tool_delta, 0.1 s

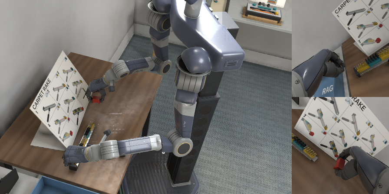R -144 1132 1128, 0 100 0, -100 0 5, 30, tips 14 24 124, 24 69 125, 6 69 125, -10 42 56, -22 41 51. L -206 1136 756, -29 96 6, 94 30 -19, 0, tips 15 -42 124, 24 -52 125, 6 -50 125, -10 -41 60, -22 -41 55. Base. Camera 1238, 7 69 72, 100 -10 0

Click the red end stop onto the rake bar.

R541502503501501491485t503528491i498484496m499486495r500500500l501499500 L500500500t500496499i500502499m500502499r500500500l501501500 B500500500
